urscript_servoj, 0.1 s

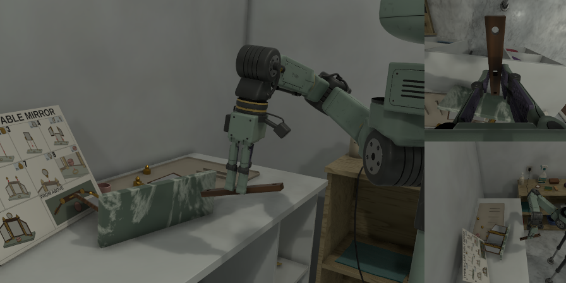R joints 37 101 -63 138 -67 98 -98, 477 173 167, 7 5 -100, -39 92 2, 23. Torso joints 614. Base. Camera -119 786 428, 73 -65 -21, -66 -75 5
servoj([0.6470, 1.7563, -1.0921, 2.4064, -1.1717, 1.7096, -1.7086])
rq_move(206)
set_torso([0.614])
set_base([0.000, 0.000, 0.0000])

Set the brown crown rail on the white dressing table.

servoj([0.8211, 1.7873, -1.1694, 2.4055, -1.2300, 1.6902, -1.6076])
rq_move(230)
